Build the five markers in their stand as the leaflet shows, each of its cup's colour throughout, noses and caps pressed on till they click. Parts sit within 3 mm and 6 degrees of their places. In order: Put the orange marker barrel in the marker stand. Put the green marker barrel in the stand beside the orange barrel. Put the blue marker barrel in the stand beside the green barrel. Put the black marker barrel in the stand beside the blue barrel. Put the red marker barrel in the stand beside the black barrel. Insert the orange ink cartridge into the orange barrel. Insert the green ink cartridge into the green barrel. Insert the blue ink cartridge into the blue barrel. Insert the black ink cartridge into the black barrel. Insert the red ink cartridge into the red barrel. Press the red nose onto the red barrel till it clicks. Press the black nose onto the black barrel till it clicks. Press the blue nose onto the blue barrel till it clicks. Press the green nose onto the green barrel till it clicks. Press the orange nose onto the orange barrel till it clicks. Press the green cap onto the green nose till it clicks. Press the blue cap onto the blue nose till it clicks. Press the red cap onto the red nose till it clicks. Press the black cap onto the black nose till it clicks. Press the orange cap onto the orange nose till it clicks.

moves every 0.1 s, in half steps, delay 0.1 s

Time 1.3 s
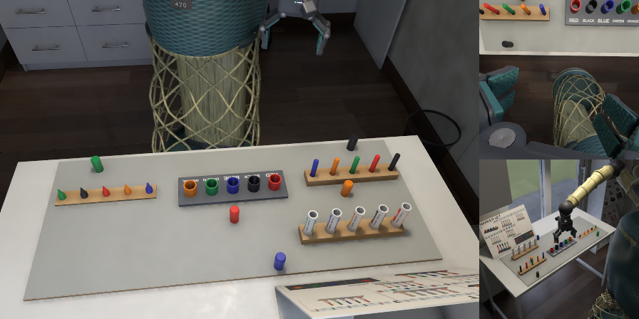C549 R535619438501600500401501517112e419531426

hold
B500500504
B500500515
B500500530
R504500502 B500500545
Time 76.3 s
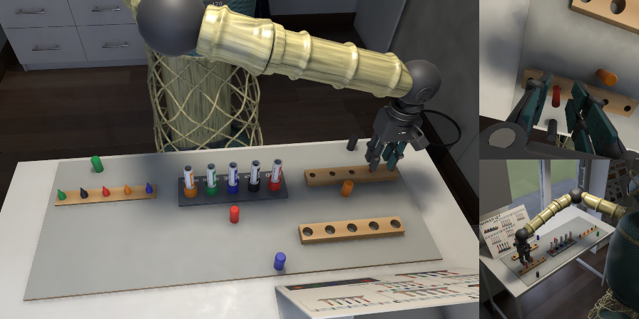C549 R591670398501600500401501489029e475580393

hold
R500496500
R500476500
R498454501
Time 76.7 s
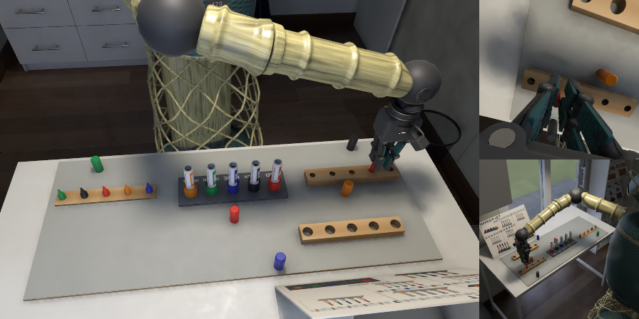C549 R591670398501600500401501489011e475579393

R487446500
R475448496
R447450489
R419454485
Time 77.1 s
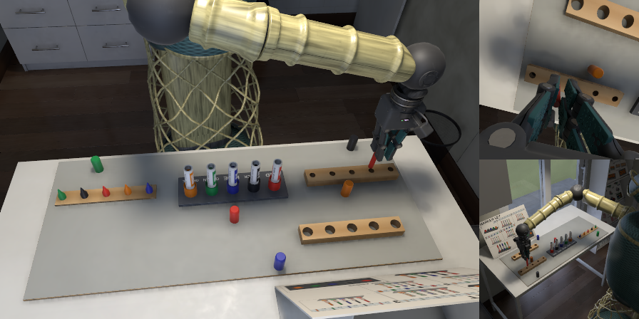C549 R589660397501600500401501489011e471573392

R401460481
R397468482
R397472482
R397474482
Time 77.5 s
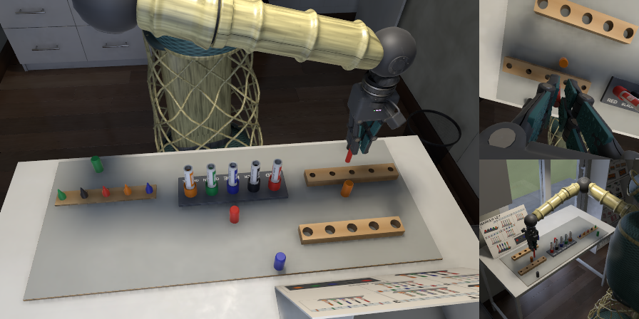C549 R569651393502600500401502489011e451566388

R396474480
R397474482
R400474482
R405474483
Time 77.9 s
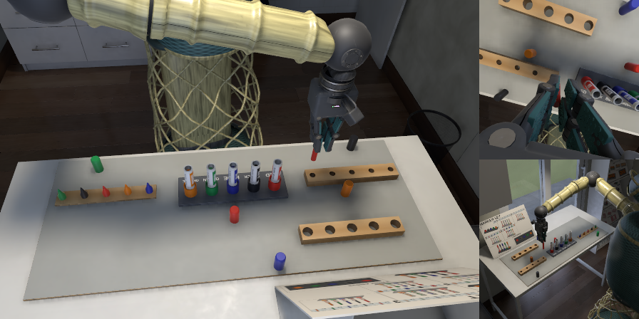C549 R547645389502600500401501489011e428561387

R420480487
R440484490
R468492494500500503500
hold
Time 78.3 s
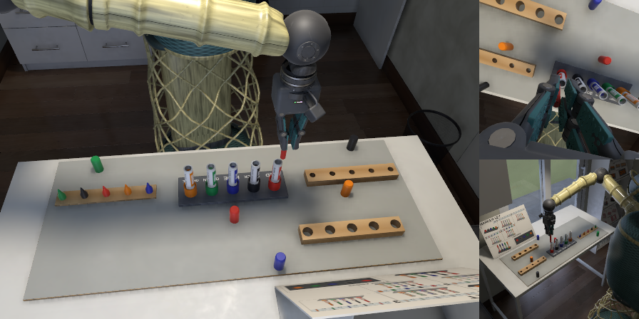C549 R529640386501600500401501489011e410559388

hold
hold
R500510500
R500520500
